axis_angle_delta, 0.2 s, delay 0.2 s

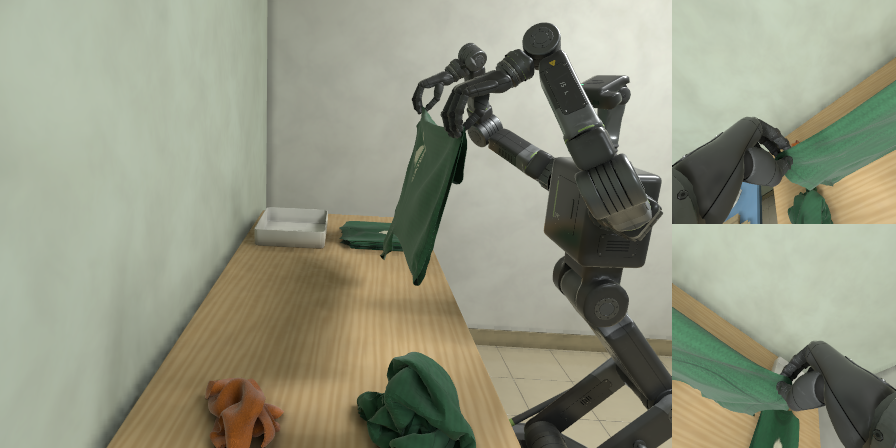R 452 -305 567, 18 0 -98, 98 0 18, 0, tips 15 46 121, 16 60 125, 4 59 126, -13 53 121, -27 54 109. L 453 304 568, 17 0 -98, -98 0 -17, 0, tips 18 -47 121, 24 -61 125, 3 -60 125, -13 -55 122, -27 -56 110. Base. Camera 669 1377 678, 3 -96 -29, -100 -4 5

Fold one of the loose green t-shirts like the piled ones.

right position: 0.1 0.0 0.0; rotation: -0.28 0.95 -0.10 0.2; gripper: 0.0; thumb: 0.5 2.8 -1.6; index: 0.3 -2.2 -0.9; middle: 0.0 -1.1 -0.5; ring: 0.0 0.0 0.0; little: 0.0 0.0 0.0
left position: 0.1 0.0 -0.1; rotation: 0.13 0.99 -0.02 0.1; thumb: 0.2 -2.7 -1.6; index: -0.3 2.1 -0.9; middle: 0.1 1.0 -0.4; ring: 0.0 0.0 0.0; little: 0.0 0.0 0.0
base: -10.6 0.0 -0.2
